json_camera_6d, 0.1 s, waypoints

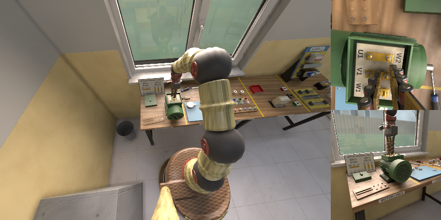R 75 -127 948, 0 52 85, -26 -82 50, 14. Camera 950, 0 -52 -86
{"arm": {"position": [0.075, -0.127, 0.948], "rotation": [-0.966, 0.220, -0.138, -0.260, -0.825, 0.502], "gripper": 0.014}}

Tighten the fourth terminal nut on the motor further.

{"arm": {"position": [0.075, -0.132, 0.939], "rotation": [-0.960, 0.236, -0.148, -0.279, -0.819, 0.502], "gripper": 0.014}}
